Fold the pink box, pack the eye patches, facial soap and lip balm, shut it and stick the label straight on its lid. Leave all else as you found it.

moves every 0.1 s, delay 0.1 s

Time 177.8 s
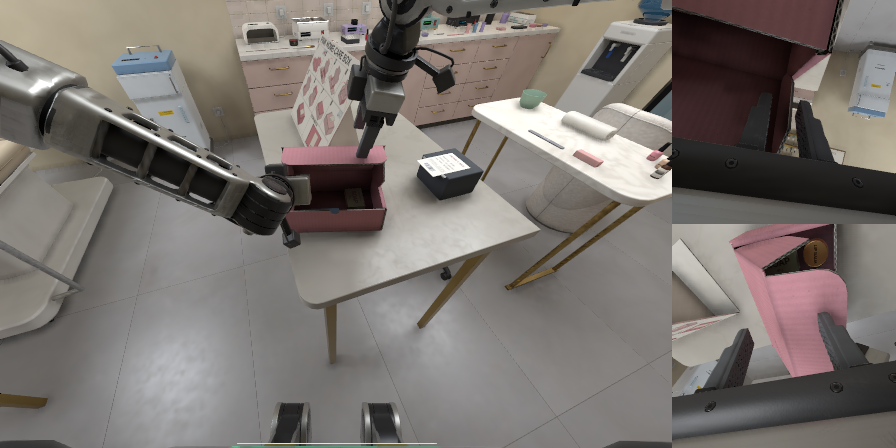C549 R511560354482596523503524403065e578499297 L473584354496549587400502494030e419513301 E500549

L500496494499500500500
L501487480498499500500e497486495
L494481473495499501500e490479489
L478483477488500504500
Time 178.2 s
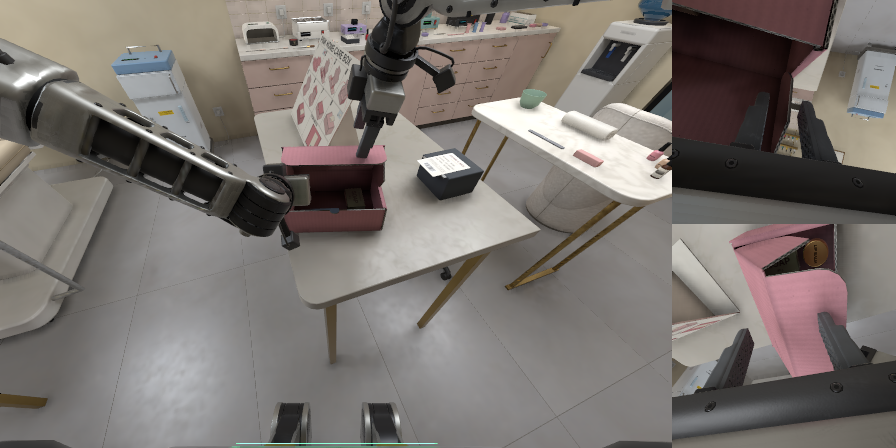C549 R511560354482596523503524403065e578499297 L474582350496550586400502494030e419510300 E500549

L468488487481504506500e458484470
L469494496476511509500e457488467
L476497503475518510500e471486471
L489498507477523509500
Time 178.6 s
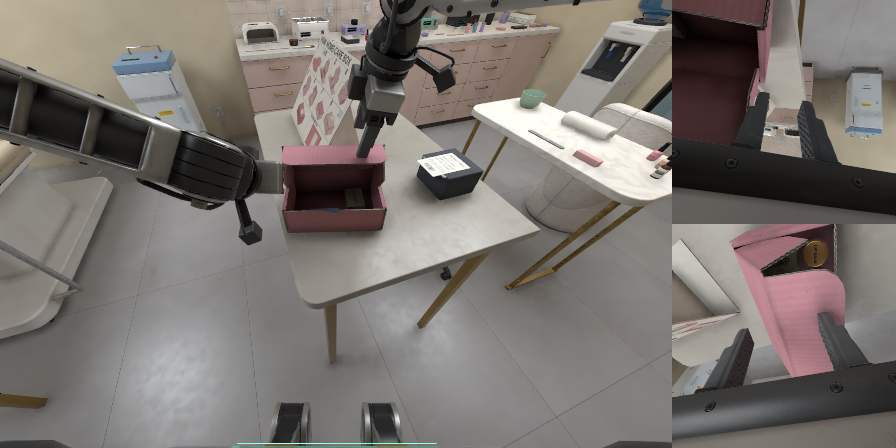C549 R511560354482596523503524403065e578499297 L462576343496570571400492502030e404503289 E500549

L497499509479525508500
L500500510481526508500e500505503
L502501509481528507500e499521511
L503503508482530506500e500532517
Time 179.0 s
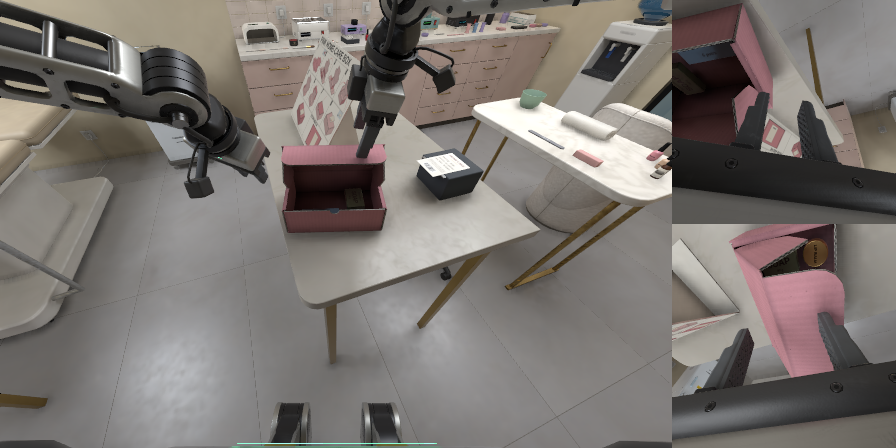C549 R511560354482596523503524403065e578499297 L459575348507589545410487541030e400500284 E500549

R500500500 L505507509485535503500e502533517
L507512509489540498500
L511517508497541491500
L513521507503539485500
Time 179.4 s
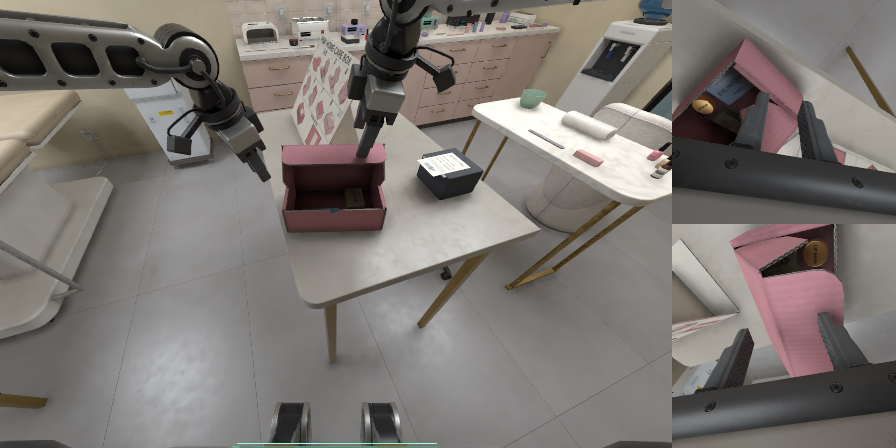C549 R511560354482596523503524403065e578499297 L461578351519597516443498582030e401514291 E500549

L513525506504535484500
L512526505504529487500
L510523503503517493500
L507519501
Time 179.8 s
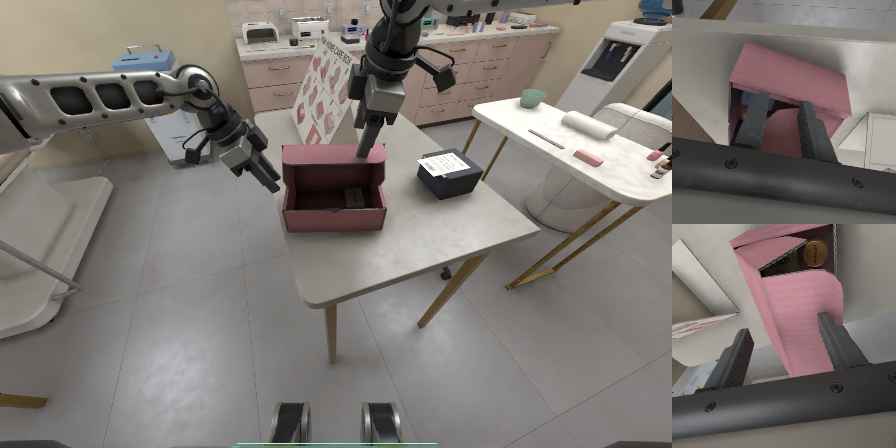C549 R511560354482596523503524403066e578499297 L467589354545589503491501600030e401528294 E500549

L503515500
R500502500 L501512500500500500500
R500509500 L500510500
R500516501500499500500
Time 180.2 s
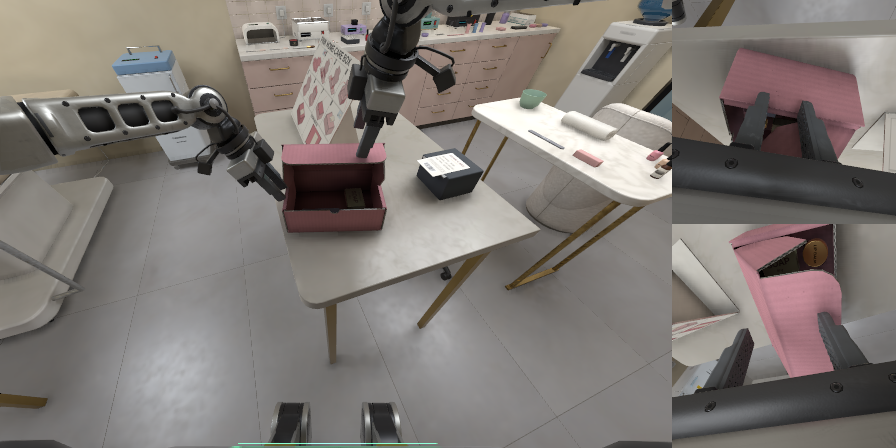C549 R511560354482596524503524403065e578499298 L469594355547588502496499600030e403532296 E500549

R500519502
R500519502
R500519503
R500518503
